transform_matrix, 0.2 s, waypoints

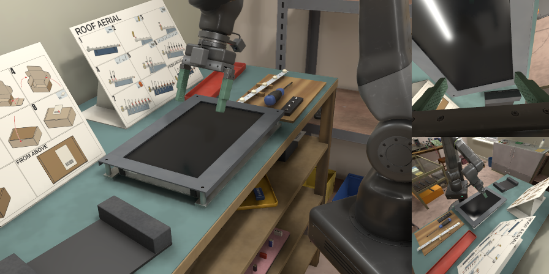R 385 285 141, -23 35 -91, -88 -48 3, 110. Base. Camera -507 599 549, 83 -30 -47, -36 -93 -4
matrix: 0.419 -0.879 -0.227 0.385 -0.805 -0.476 0.354 0.285 -0.419 0.034 -0.907 0.141; gripper: 0.110
base: 0.000 0.000 0.000

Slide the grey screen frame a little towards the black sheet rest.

matrix: 0.475 -0.834 -0.280 0.359 -0.734 -0.552 0.396 0.341 -0.485 0.017 -0.874 0.146
